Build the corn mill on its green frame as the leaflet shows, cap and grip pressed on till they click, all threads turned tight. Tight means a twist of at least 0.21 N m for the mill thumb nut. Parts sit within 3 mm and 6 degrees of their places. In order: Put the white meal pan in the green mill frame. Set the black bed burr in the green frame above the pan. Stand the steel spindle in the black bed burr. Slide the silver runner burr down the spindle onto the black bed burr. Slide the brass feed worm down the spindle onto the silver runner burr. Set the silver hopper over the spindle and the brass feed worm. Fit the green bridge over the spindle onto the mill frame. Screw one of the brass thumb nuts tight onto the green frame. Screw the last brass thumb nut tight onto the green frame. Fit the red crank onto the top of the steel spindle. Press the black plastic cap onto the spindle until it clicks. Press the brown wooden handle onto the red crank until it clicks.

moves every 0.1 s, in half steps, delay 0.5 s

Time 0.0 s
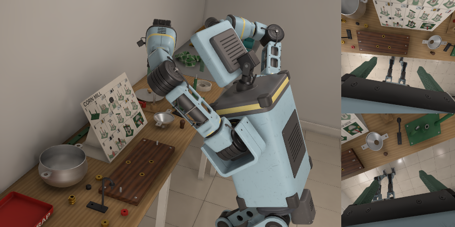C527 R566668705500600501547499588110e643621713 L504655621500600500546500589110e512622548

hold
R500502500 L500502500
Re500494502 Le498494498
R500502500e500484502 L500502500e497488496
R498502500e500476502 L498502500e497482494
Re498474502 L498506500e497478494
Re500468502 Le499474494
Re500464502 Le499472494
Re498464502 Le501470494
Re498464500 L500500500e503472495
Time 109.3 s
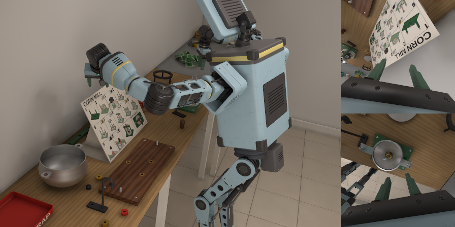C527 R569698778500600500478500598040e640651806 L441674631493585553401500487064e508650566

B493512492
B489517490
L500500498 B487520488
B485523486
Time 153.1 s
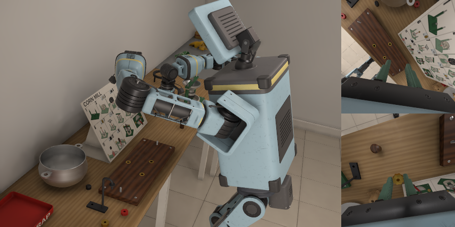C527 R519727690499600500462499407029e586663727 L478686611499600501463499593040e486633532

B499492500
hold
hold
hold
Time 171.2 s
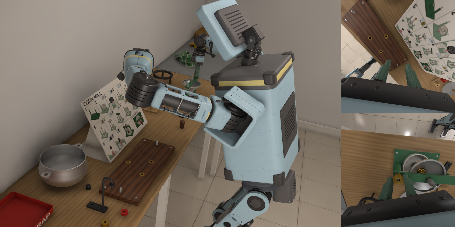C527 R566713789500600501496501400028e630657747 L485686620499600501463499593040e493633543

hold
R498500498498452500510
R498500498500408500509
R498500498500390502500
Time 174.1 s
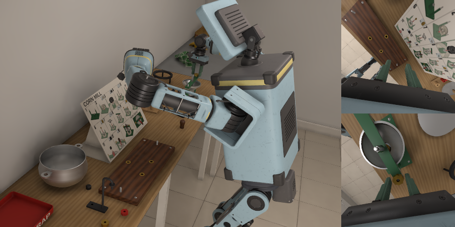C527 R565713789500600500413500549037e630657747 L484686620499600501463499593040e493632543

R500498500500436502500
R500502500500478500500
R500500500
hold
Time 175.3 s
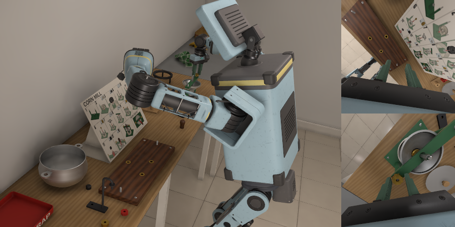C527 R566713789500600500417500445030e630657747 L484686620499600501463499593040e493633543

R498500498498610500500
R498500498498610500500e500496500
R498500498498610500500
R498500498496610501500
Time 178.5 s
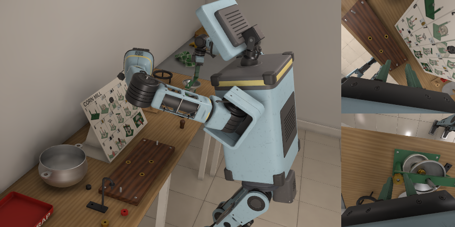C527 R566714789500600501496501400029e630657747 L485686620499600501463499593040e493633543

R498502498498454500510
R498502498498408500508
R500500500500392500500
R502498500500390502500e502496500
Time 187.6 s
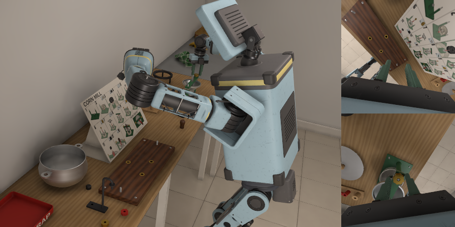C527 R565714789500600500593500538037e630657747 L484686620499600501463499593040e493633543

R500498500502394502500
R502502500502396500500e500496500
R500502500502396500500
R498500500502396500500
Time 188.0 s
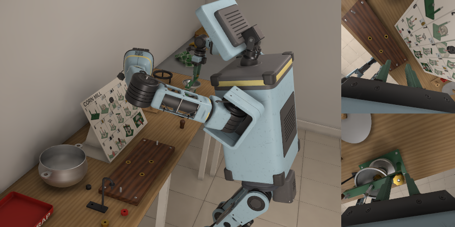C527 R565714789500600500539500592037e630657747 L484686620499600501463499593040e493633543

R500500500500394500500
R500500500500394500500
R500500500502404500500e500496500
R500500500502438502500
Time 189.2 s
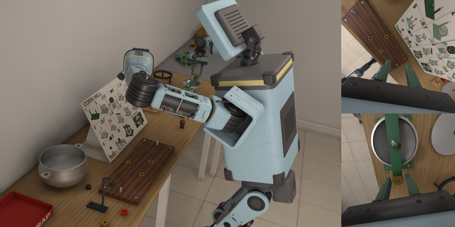C527 R565714789499600500402499522037e630657747 L484686620499600501463499593040e493633543

R500500500498594498492
R500500500498594498500
R500500500498594498500
R500500500498594500500e502496500
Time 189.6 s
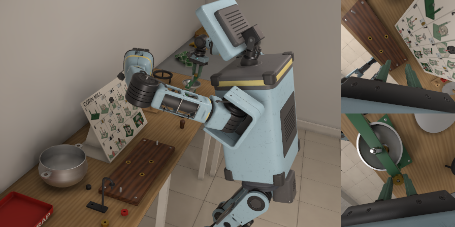C527 R565714789500600500423500563029e630658747 L484686620499600501463499593040e493633543

R502500498498592500500
R502500498498576500500
R502500498498562500500
R502500498498554500500
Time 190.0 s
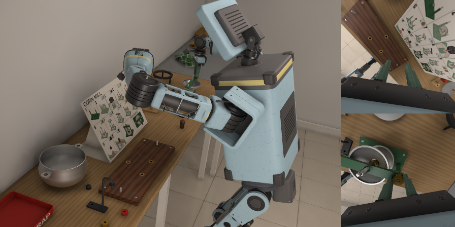C527 R565714789500600500490500600029e630657747 L484686620499600501463499593040e493633543

R500500498496552501500
R499500496496552501500
R499500496498552500500
R499500496498552500500e502494500
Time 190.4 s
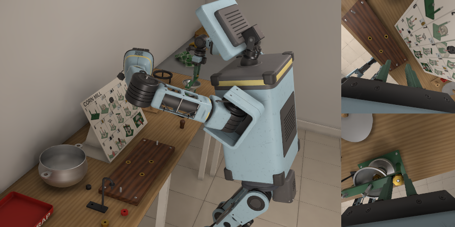C527 R565714789500600501550499587029e630657747 L484686620499600501463499593040e493633543

R499500496498554500500
R499500496498552500500
R499500496498552500500
R499500496498552500500
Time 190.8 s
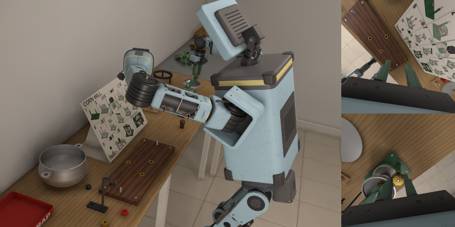C527 R565714790500600501579500561029e630658747 L484686620499600501463499593040e493633543

R499500496498552500500
R499500496498552500500
R497500496498552500500
R497500496498552500500
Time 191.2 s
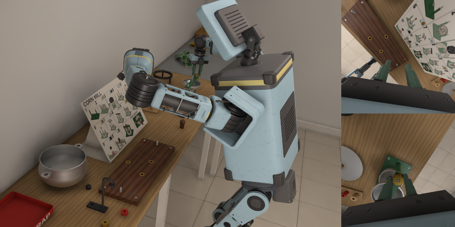C527 R565714790500600501597500525029e630657747 L484686620499600501463499593040e493633543

R497500496498552500500
R497500496498552500500e502494500
R497500496498552500500
R497500496498552500500
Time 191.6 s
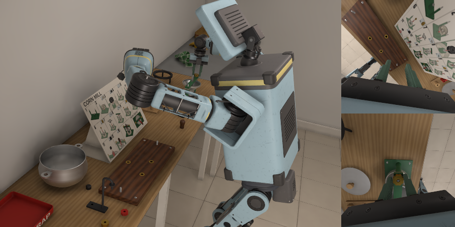C527 R566714790500600501599500486029e630658747 L484686620499600501463499593040e493633543

R497500496498550502500
R500500502500482500500 L500502500
L500502500
hold
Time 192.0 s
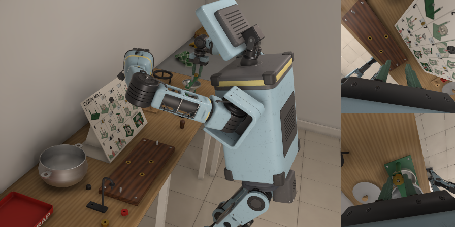C527 R566714790500600501586500449029e630657747 L485686620499600501463499593040e493633543

R501500504502500500500
hold
R501500504502508500500
R501500504502526500500
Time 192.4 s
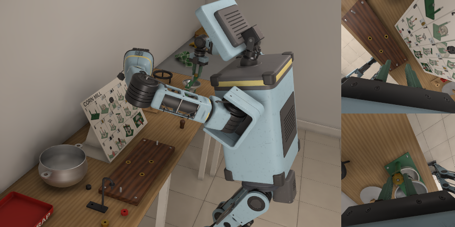C527 R565714789500600500582500443029e630658747 L484686620499600501463499593040e493633543

R503500504502532500500
R503500504500520500500
hold
hold
R500500502
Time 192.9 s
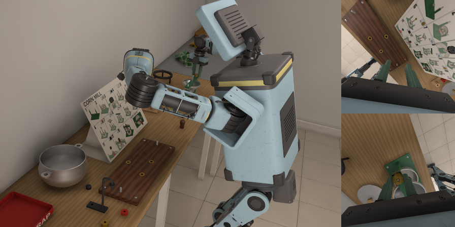C527 R565714789500600500581500442029e630658747 L484686620499600501463499593040e493633543

hold
hold
R500500502502514500500
R500500502502526500500
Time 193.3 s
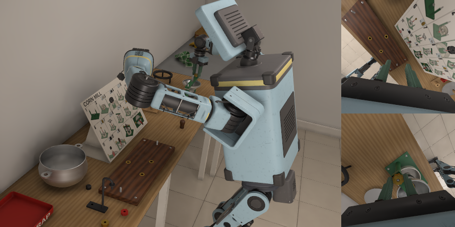C527 R566714789500600500572500430029e630658747 L484686620499600501463499593040e493633543

R500500502500520500500
hold
hold
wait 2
R498500500500514500500
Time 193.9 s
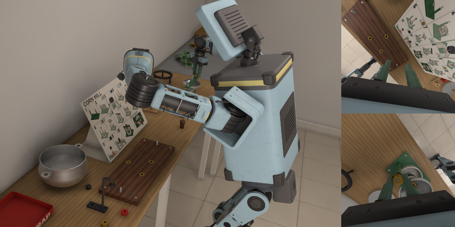C527 R566714790500600501563500423029e630658747 L485686620499600501463499593040e493633543

R498500500500524500500
R498500500500518500500
hold
hold
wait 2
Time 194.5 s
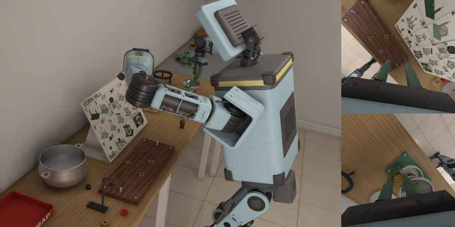C527 R566714790501600500559500420029e630658747 L485686620499600501463499593040e493633543

R498500500500516502500e500492502
R498500500500528502500
R498500500500522500500
hold
hold
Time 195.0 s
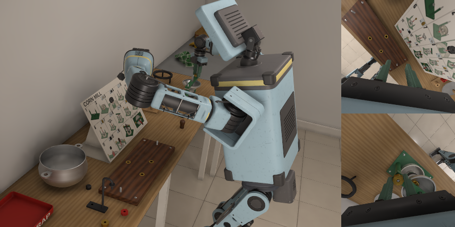C527 R566714789501600500553500415028e630658747 L485686620499600501463499593040e493633543

hold
hold
R500500502500502500514 L500500500500500500508
hold
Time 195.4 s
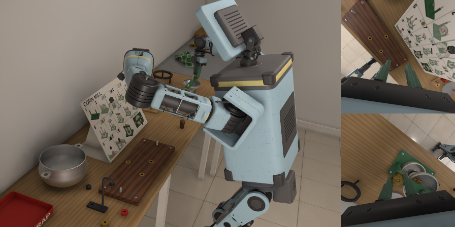C527 R566714789501600500543500410029e630657747 L485686620499600501463499593040e493633543

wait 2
R500492500 L498500486500494500500
R500480498 L494500465500482500500
R507468495500498500500 L492500439500468500500
R520464486500492500500 L490500417500454500500
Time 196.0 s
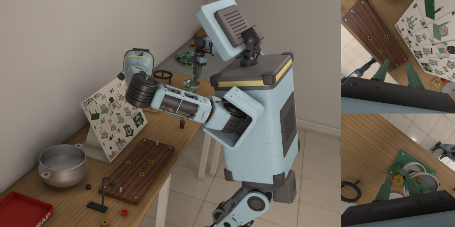C527 R566714790501600500542500409043e630657747 L485686620499600501463499593048e493633543

R540470475500480500500 L489500402500442500500
R564482461500462500500 L489500398500434498500e531506409
R576494446500448500500 L487500401500430498500
R572498433500438500500 L488498405500428500500
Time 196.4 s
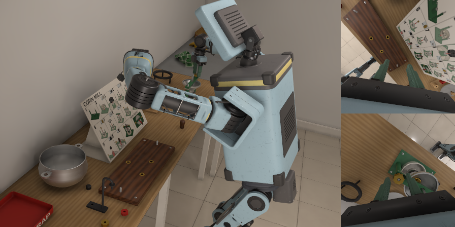C527 R566712790501600500542500409043e630657748 L484686617499600501458499591048e493633540

R562502424500432500500 L488502407498428500500
R551502420500430500500 L487500411498428500500
R543504418498432498500 L487500415500430498500
R538504412498432498500 L488498417500428500500
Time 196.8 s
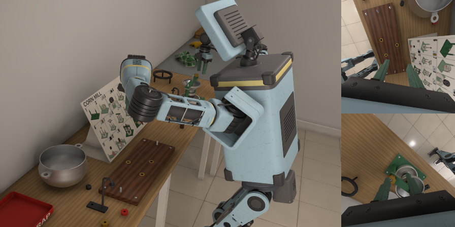C527 R574706784500600501555500417043e641655747 L481686597499600500425499566048e498635521

R531504407498432498500 L488498419500428500500
R522508403498436498500 L490500420500428500500
R512512405498444500500 L488500419500428500500
R503512410500460500500 L488500421498430500500
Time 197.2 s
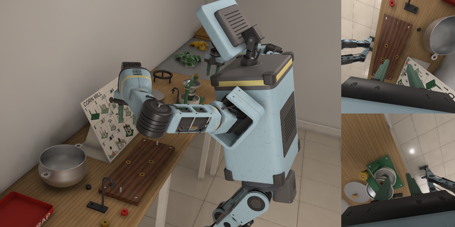C527 R587706769500600502588501452043e660655743 L479686576499600500402499518048e506640505

R497512421500476498500 L488500421498430498500
R493514434 L488500421500428500500
R491512449498498500500 L488500421500428500500
R491510461 L490500418500428500500
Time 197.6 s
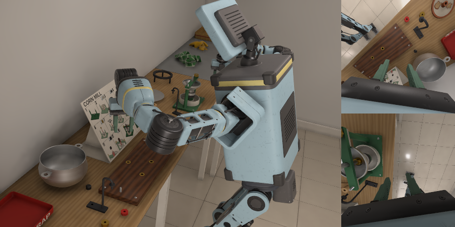C527 R594707749500600501600500500043e670654738 L477686558500600500407500464048e515646493

R494506475 L488500419500428500500
L488500417500430500500
L487504413500428500500e531524482
Re500504500 L489512411498428500500e528528485
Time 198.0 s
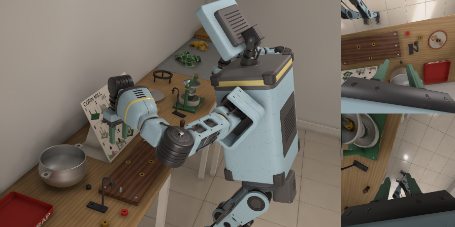C527 R593709732500600502598499521043e670654739 L474686541500600500438500421048e523651486

L490530417498430500500e531528489
L490552431500430500500e530522487
L491582449500432500500e529520489
L495598472500436500500e523520492
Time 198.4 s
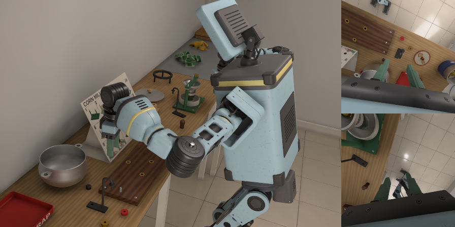C527 R592711726500600501598500521043e668655740 L472686523500600500488500401048e531655480

L498604490500446500500
L500606498500462500500
L500602500500480502500
L500598502500492502500
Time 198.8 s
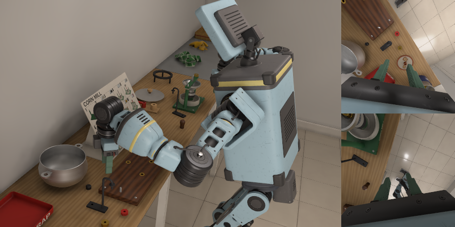C527 R592710726500600501598500521043e668655739 L470693505500600500541500409048e537661477

L500586502e494502503
L500572500e489498504
L500558500e487492504
L500544500e489488504
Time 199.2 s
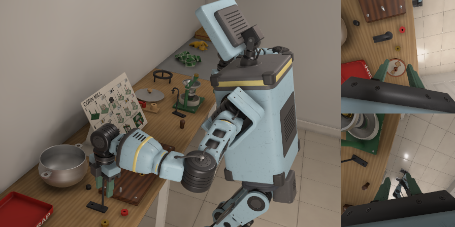C527 R592711726500600501598500521043e668655740 L469712501501600500572500430048e541663476

L500528502
hold
L500502500
hold
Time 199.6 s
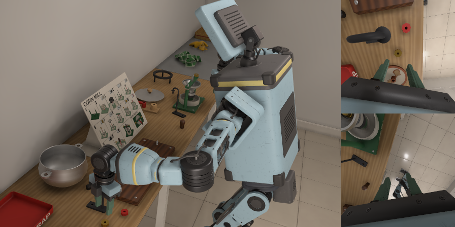C527 R592711726500600501598500521043e668655740 L469734501500600500576500435048e540663476

hold
hold
hold
hold
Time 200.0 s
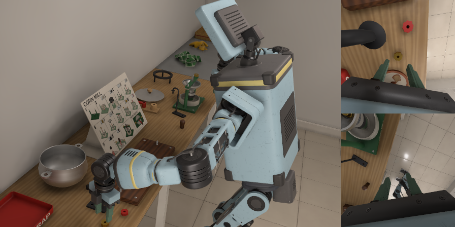C527 R592711726500600501598500521043e668655740 L469740502500600500576500435048e538661477

L506514509
L509530517500500498500
L506538511
L501540504
L500534500
L500526500
L502514500
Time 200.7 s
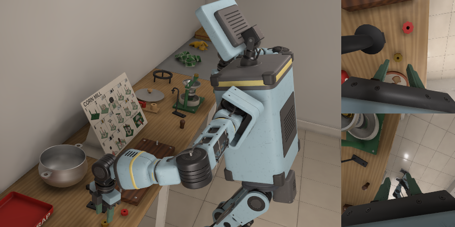C527 R592711726500600501598500521043e668655740 L470743503500600500576500434048e538661477

hold
L500500500
hold
hold
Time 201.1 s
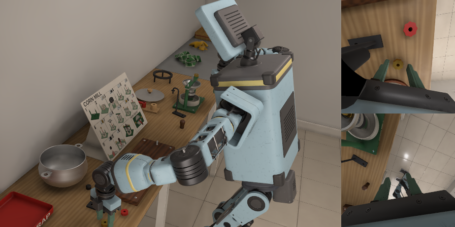C527 R592711726500600501598500521043e668655740 L470750504501600500576499435048e534660479

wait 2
L500500500500500500460
L500500500500500500460
L500500500500500500461
hold
L500494500
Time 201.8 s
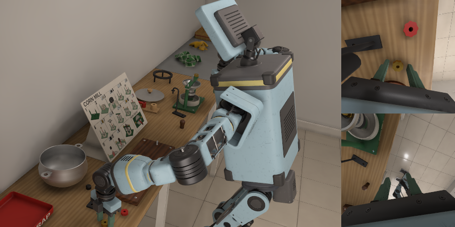C527 R592711726500600501598500521043e668655740 L470751504501600500576500434048e533660479

L500486500
L500476500
L500470502
L500458502
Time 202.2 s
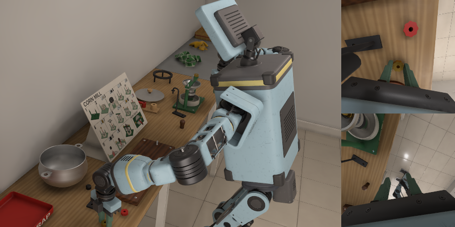C527 R592711726500600501598500521043e668655740 L470751504501600500576500434029e533660479

L500446500
L500430500
L500412498
L500398500500502500500
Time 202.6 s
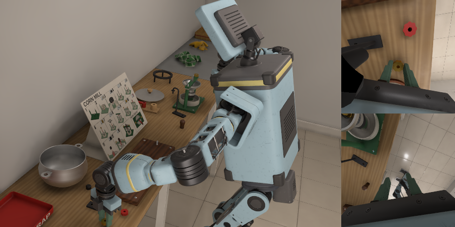C527 R592711726500600501598500521043e668655740 L470749504500600500576500434029e535660479

L500396500500504500500
L506400511500506500500
L513404528500508498500
L523424551500512498500
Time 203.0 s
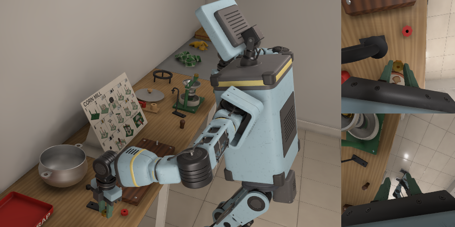C527 R592711726500600501598500521043e668655740 L470737504500600500576500435029e539661477

L535452575500514500500
L544480590500514500500
L547500595500514498500e481498507
L545510596502514498500e475496510
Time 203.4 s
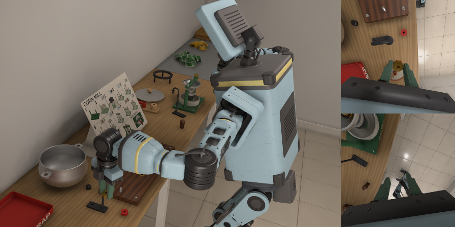C527 R592711726500600501598500521043e668655740 L471715505500600500574500433029e542660475

L545512596502514500500e470492513
L545510596500512500500e463486519
L547512595500512498500
L547510595502512498500
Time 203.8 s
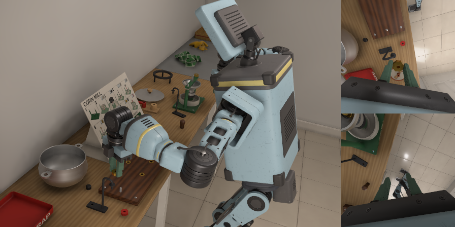C527 R592711726500600501598500521043e668655740 L478703519500600500567500426029e540659476

L547512597502510500500
L545510596502508500500e433478548
L544510594e429474561
L544508594e429474569
